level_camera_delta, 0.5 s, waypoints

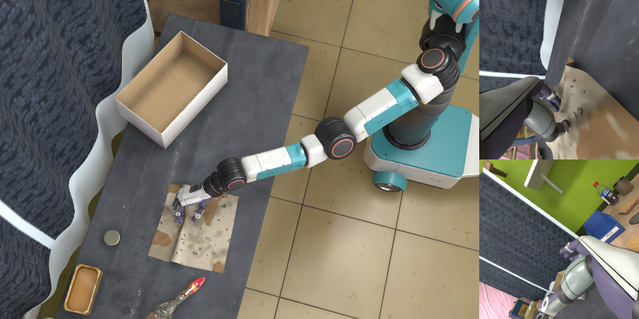R 258 1389 1200, -52 -6 -85, -85 8 52, 93, tips 15 -10 122, 21 103 119, 4 105 123, -13 105 119, -28 101 98. L -135 1777 511, -17 81 -57, 98 7 -19, 24, tips 14 -24 122, 21 -63 123, 4 -64 123, -12 -60 120, -28 -73 108. Camera 2512, 1 93 36, 100 -1 0

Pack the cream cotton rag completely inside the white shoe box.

R499501501 L501502499501500501485t502491500i500508498m500508500r500511500l500510500
